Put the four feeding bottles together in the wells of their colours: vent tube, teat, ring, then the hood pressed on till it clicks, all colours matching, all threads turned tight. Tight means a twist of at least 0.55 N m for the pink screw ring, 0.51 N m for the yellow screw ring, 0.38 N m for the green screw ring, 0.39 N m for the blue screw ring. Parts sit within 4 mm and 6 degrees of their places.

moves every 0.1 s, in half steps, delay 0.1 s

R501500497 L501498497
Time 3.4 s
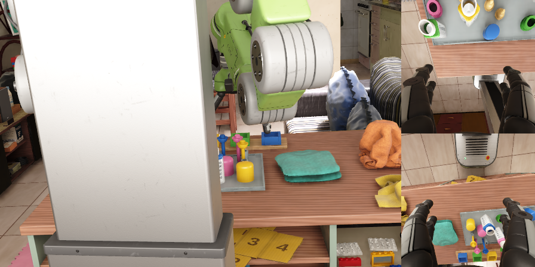C518 R516593542500600500402500518126t518426647i518574647m482574647r482426647e526558471 L415599572500600500598500482126t518574647i518426647m482426647r482574647e427558499

R505500504 L506498501500512500500
R512498514 L512498506500530500500
R515498519 L521496512500554500500
R518500519 L532494519500576500500
R523500526 L538492523500592500500
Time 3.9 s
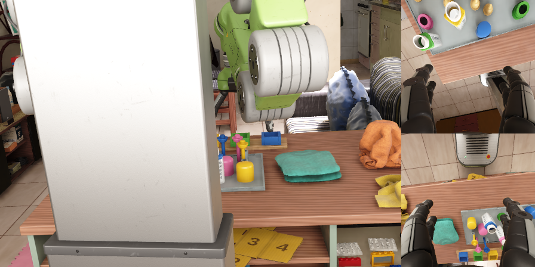C518 R518593545500600500402500518126t518426647i518574647m482574647r482426647e526558474 L418599574500600500589500454126t518574647i518426647m482426647r482574647e427558501

R531500537 L539494524500598500500
R535500544 L539494524502598499500e508494522
R536500545502498499500 L540494523502598499500e508488522
R536500545 L540492523500598500500e509490523
R538500544 L540494523500598500500e511492526
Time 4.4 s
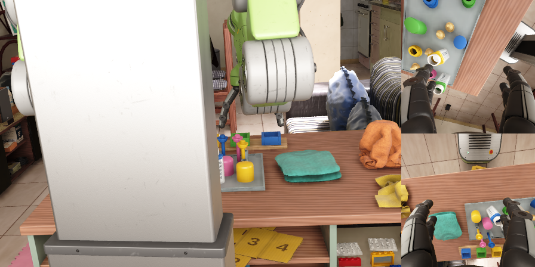C518 R527594557500600499401500517126t518426647i518574647m482574647r482426647e527557483 L429598581500600500518500402126t518574647i518426647m482426647r482574647e429558507

R538498544 L539492524499598498500e511488526
R536500545e511488544 L539494524499598498500e511486526
R536500545e511484541 L539492524502600499500
R534500542e512484538 L538492523502600499500
R531500537503498501500 L539494522500598500500
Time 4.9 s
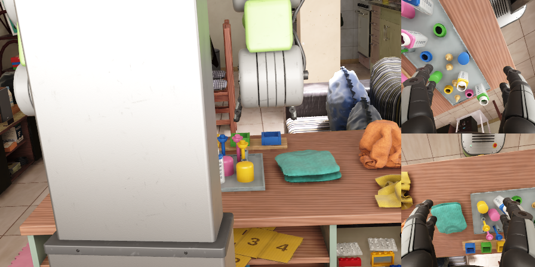C518 R537594569500600499401500517126t518426647i518574647m482574647r482426647e530555495 L439596588500600500431500427126t518574647i518426647m482426647r482574647e432556514

R531496537 L539492524500598500500
R526498531 L538492523500594500500
R518500519 L535494519502586499500
R510500510 L526494513502566499500
R507498507 L516496509500544500500
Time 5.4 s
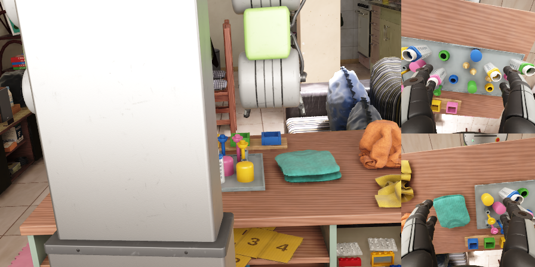C518 R544594578500600500401500516126t518426647i518574647m482574647r482426647e533553504 L450595595500600500400500504126t518574647i518426647m482426647r482574647e437558522

R506498505 L507496503500522500500
L502498499
hold
hold
L499498498500500500500
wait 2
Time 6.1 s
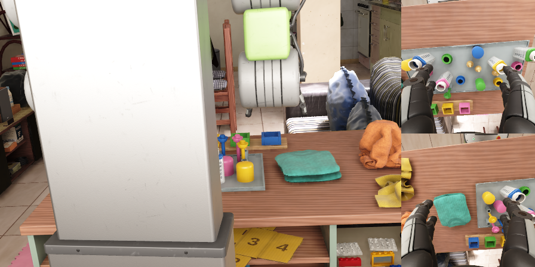C518 R545594579500600501401500516126t518426647i518574647m482574647r482426647e533553505 L451594596500600500402500519126t518574647i518426647m482426647r482574647e438558524

R499498496
hold
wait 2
B499501499
B498505497
B496511494
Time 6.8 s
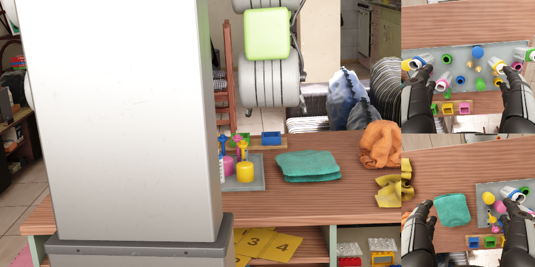C518 R545594579500600500401500516126t518426647i518574647m482574647r482426647e533553505 L451594596500600499402500519126t518574647i518426647m482426647r482574647e438558524

B494517491
B491522488
B489527485
B488533483
B487537480
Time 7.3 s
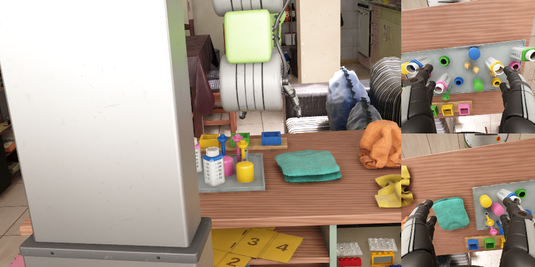C518 R539595574500600500402500520126t518426647i518574647m482574647r482426647e525553500 L446594595499600500403500523126t518574647i518426647m482426647r482574647e430558524

B485541477
B483546475
B482550473
B481553471
B479557469
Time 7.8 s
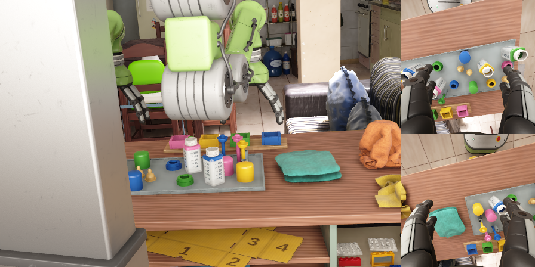C518 R525595564500600501404499528126t518426647i518574647m482574647r482426647e504553492 L435594593499600500405499531126t518574647i518426647m482426647r482574647e412558524

B478560468
B478562466
B477564465
B476566464
R497498499 B476567464
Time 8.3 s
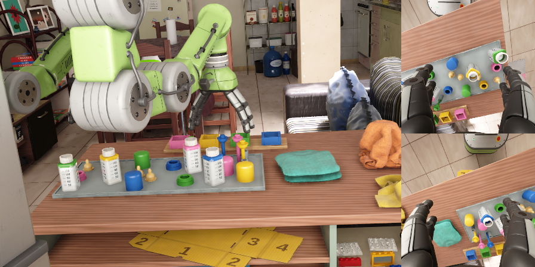C518 R504594552500600501408500540126t518426647i518574647m482574647r482426647e474553484 L417594592499600500410500543126t518574647i518426647m482426647r482574647e386558526

B476568463
B476569463
B476569463
B476568463
B476566464
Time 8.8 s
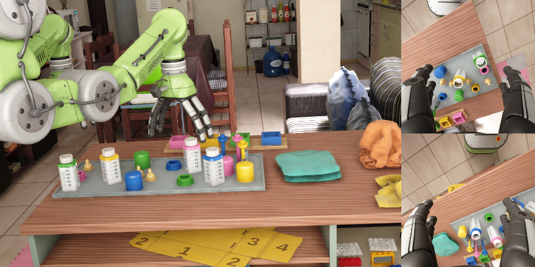C518 R478594542500600501415500552126t518426647i518574647m482574647r482426647e439553479 L398594594499600500416500555126t518574647i518426647m482426647r482574647e358558533

B477565465
B478563466
B479561467
B479558468
B480555470
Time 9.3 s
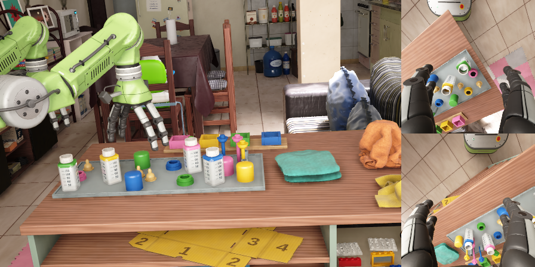C518 R453594536500600501422500563126t518426647i518574647m482574647r482426647e406553478 L380594598499600500424500566126t518574647i518426647m482426647r482574647e333558543

B481551472
B483547474
B484543476
B486539479
B487534482
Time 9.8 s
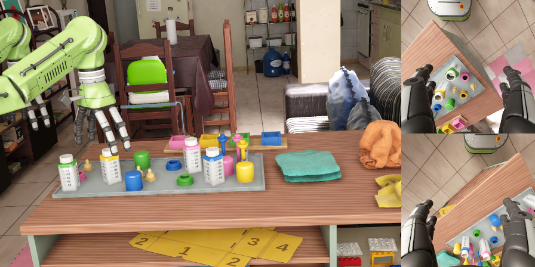C518 R432594534500600501429500571126t518426647i518574647m482574647r482426647e380553481 L367594603500600500432500573126t518574647i518426647m482426647r482574647e314558553

B489529484
B491524487
B493518490
B495513493
B497508495
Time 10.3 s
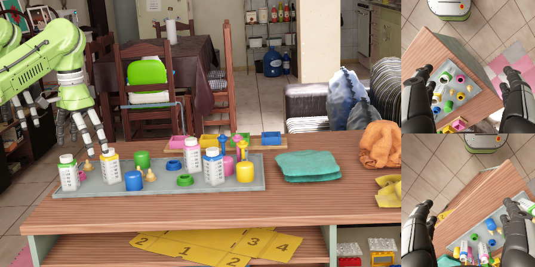C518 R421594534500600500433500575126t518426647i518574647m482574647r482426647e366553484 L359594606500600500436500577126t518574647i518426647m482426647r482574647e304558559

hold
B500502499
B500504498
B500508495
B500511493
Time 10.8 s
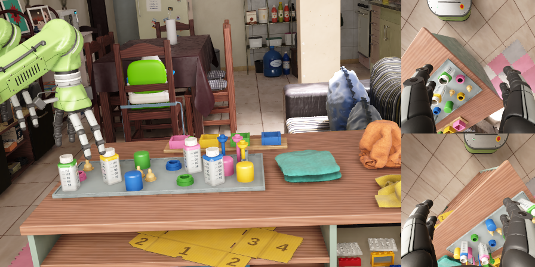C518 R420594534500600501434500575126t518426647i518574647m482574647r482426647e364552484 L359594606499600500437500577126t518574647i518426647m482426647r482574647e303558561

B500514491
B500517489
B500520487
B500523485
B500526484
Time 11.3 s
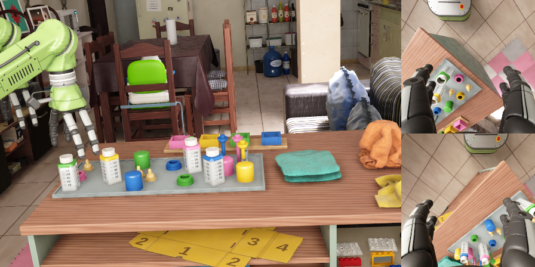C518 R417594535500600501437500578126t518426647i518574647m482574647r482426647e359552488 L358594610499600500440500580126t518574647i518426647m482426647r482574647e301558566

B501528482
B501531480
B501534479
B500536477
B501538475
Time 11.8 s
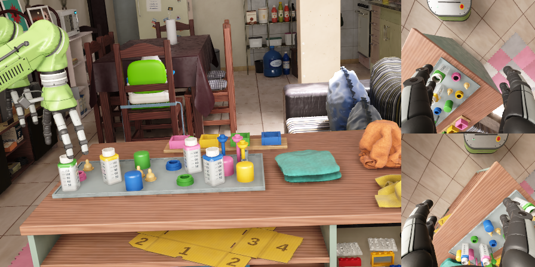C518 R410594538500600501443500582126t518426647i518574647m482574647r482426647e349553495 L358594617499600500445500584126t518574647i518426647m482426647r482574647e297558577

B501541473
B501544472
B501546471
B501549470
B502550468
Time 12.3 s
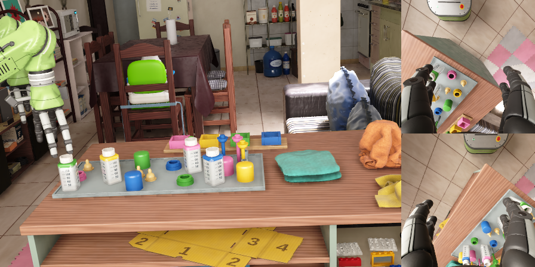C518 R402594543500600501452500587126t518426647i518574647m482574647r482426647e336553507 L357594627499600500454500589126t518574647i518426647m482426647r482574647e293558594

B502552466
B502554465
B501556464
B502558463
B502560462
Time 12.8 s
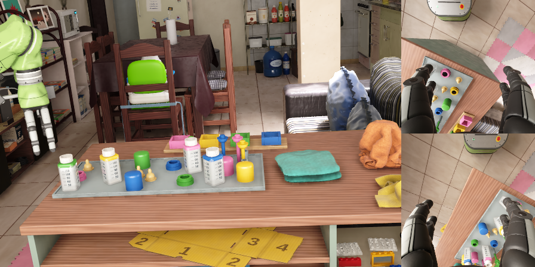C518 R391594551500600501463500593126t518426647i518574647m482574647r482426647e322553524 L358594640499600500466500594126t518574647i518426647m482426647r482574647e290558616

B502561461
B502562460
B503564459
B503565459
B503566458
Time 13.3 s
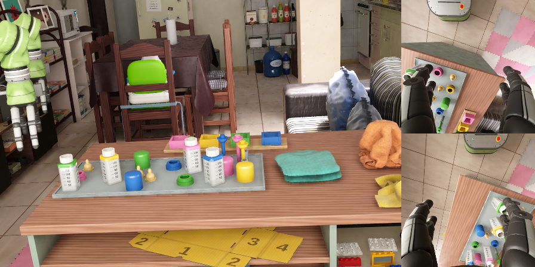C518 R381594562500600501477500597126t518426647i518574647m482574647r482426647e308553545 L361594655499600500481500598126t518574647i518426647m482426647r482574647e290558641

B502567457
B502568456
B503568456
B503569456
B503569456
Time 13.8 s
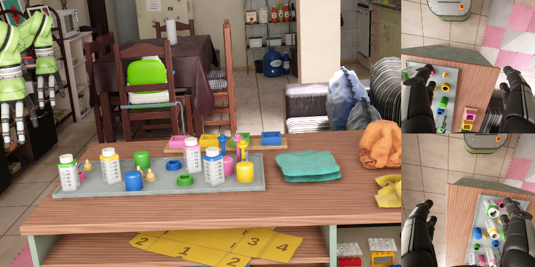C518 R371594576501600500494500600126t518426647i518574647m482574647r482426647e297553571 L367594671500600500497500600126t518574647i518426647m482426647r482574647e295558668

B503570456
B503570456
B503570455
B503569455
B503569455
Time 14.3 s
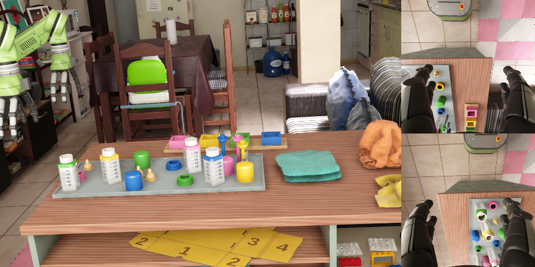C518 R364594591501600500511500599126t518426647i518574647m482574647r482426647e290553599 L376594686499600500514500599126t518574647i518426647m482426647r482574647e304558695

B502569456
B502569456
B503568457
B503568456
B502575446
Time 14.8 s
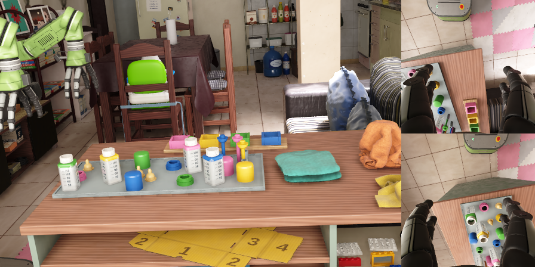C518 R362594607501600500525500597126t518426647i518574647m482574647r482426647e288552626 L387594699500600501528500596126t518574647i518426647m482426647r482574647e316558719

B493578450
B491576456
L482502549494500499500 B493578453
R517500539 B502579441
B510572453
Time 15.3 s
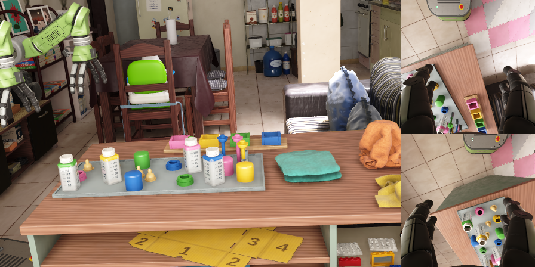C518 R350592621503600501541498591126t518426647i518574647m482574647r482426647e286552657 L390590707502600501544498590126t518574647i518426647m482426647r482574647e329560745

R562532488 B510563463
R535526466503500505500 B509556463
B506554463
B502554460
B499548466
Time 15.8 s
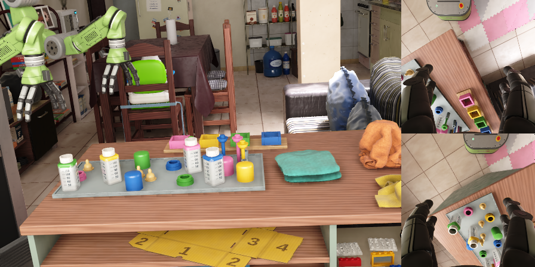C518 R367598635497600501554501584126t518426647i518574647m482574647r482426647e296553681 L420599714497600501557501582126t518574647i518426647m482426647r482574647e352560761

B495542475
R475506551 B494540478
R490536548 L490556548 B497542475
B502544471
R498538501 L501534502 B506544469
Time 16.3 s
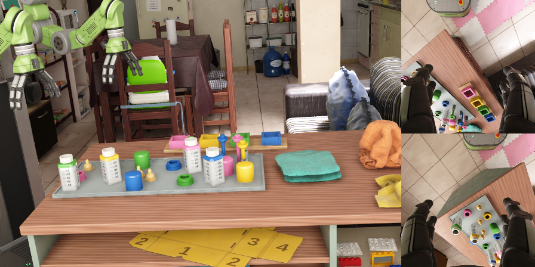C518 R359590650503600498563499578126t518426647i518574647m482574647r482426647e298552703 L420590723502600498566500575126t518574647i518426647m482426647r482574647e362559776

B506544472
L500510458 B502540477
R499524457 L498510455 B501533480
R494512470 L494504470 B502527481
L495498496 B501524483
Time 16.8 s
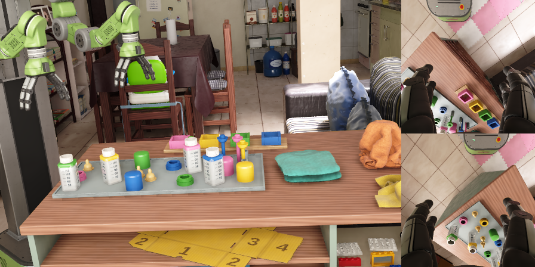C518 R363594659500600500570500571126t518426647i518574647m482574647r482426647e309554711 L431595725499600500573500569126t518574647i518426647m482426647r482574647e380559777

R496494512 B500522486
B499520488
B499517489
R504506495 B500514490
B501511492
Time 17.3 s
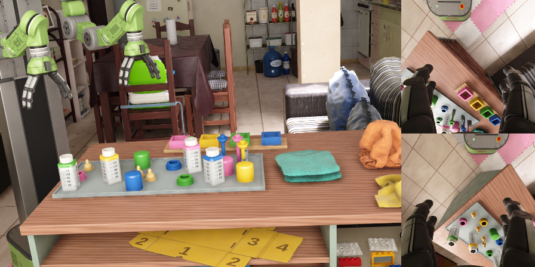C518 R364593664500600500574500567126t518426647i518574647m482574647r482426647e314554719 L436594727500600500576500565126t518574647i518426647m482426647r482574647e388559781

B501509494
B500506496
hold
B500502499
B501506497
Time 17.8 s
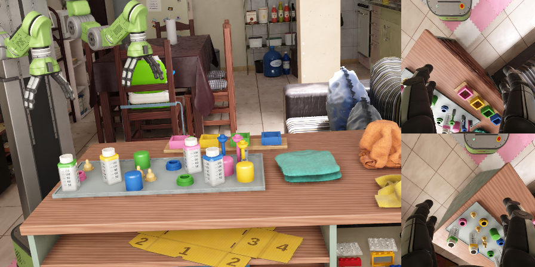C518 R365594664500600500575500566126t518426647i518574647m482574647r482426647e315554721 L438594725499600500578500563126t518574647i518426647m482426647r482574647e391559782

B503510494
L502504499 B505515491
B507520489
B508526486
B510530483
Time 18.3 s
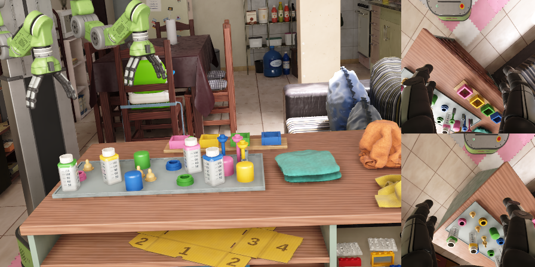C518 R367594665500600500577500564126t518426647i518574647m482574647r482426647e319554723 L441594725500600501579500561126t518574647i518426647m482426647r482574647e397559783

B512534482
B513538480
B514541477
B516544475
B518548473
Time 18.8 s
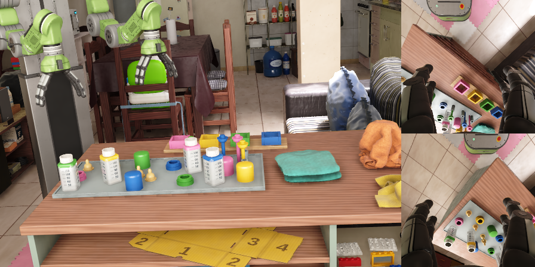C518 R375593670501600500582500558126t518426647i518574647m482574647r482426647e333554730 L453593723500600500584500555126t518574647i518426647m482426647r482574647e415559783

B519552470
B520556468
B521557467
B522559465
B523561464
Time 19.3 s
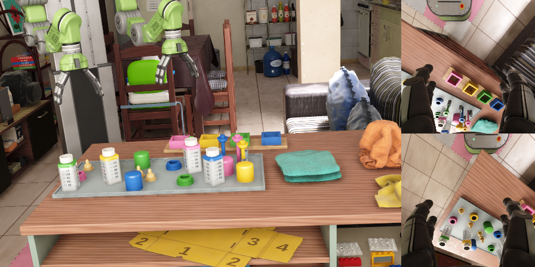C518 R389594673501600500588500548126t518426647i518574647m482574647r482426647e354554738 L473593717500600500589500545126t518574647i518426647m482426647r482574647e441559782

B523563464
B523565465
B524567464
B524567462
B524566461
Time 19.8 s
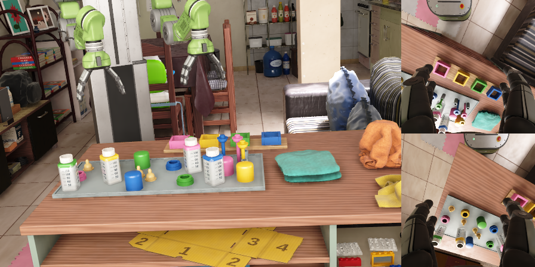C518 R409595674500600500593500536126t518426647i518574647m482574647r482426647e380554744 L498595707499600501594500533126t518574647i518426647m482426647r482574647e473559776

B523568463
B520570463
B520568460
B519564463
R469520473 L469502473 B521560466
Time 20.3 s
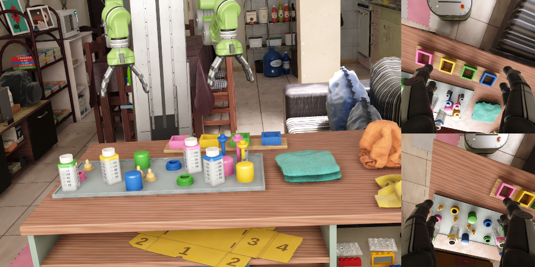C518 R429592678499600498598501522126t518426647i518574647m482574647r482426647e405554752 L522594697499600499598502519126t518574647i518426647m482426647r482574647e501557769

L484524445 B525558466
B527557467
L508510477 B525555468
B521553470
B517551473
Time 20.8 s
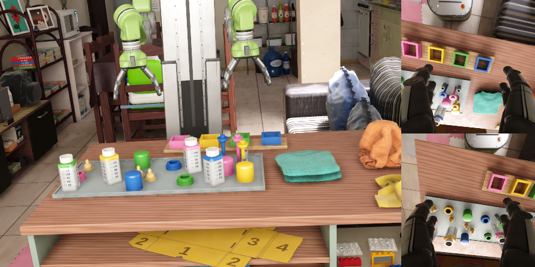C518 R441595670500600501600500509126t518426647i518574647m482574647r482426647e430554746 L536596676500600502600500506126t518574647i518426647m482426647r482574647e527557750

B515546474
B514541474
B511534474
B510533479
B510532485
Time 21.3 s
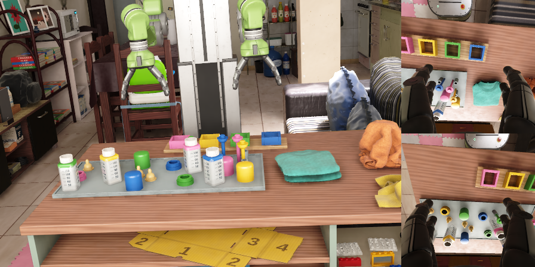C518 R446595670502600500600498499126t518426647i518574647m482574647r482426647e451553745 L541593667502600500600498495126t518574647i518426647m482426647r482574647e549557740

B510530487
B509525489
B507518491
B505511493
B502505495
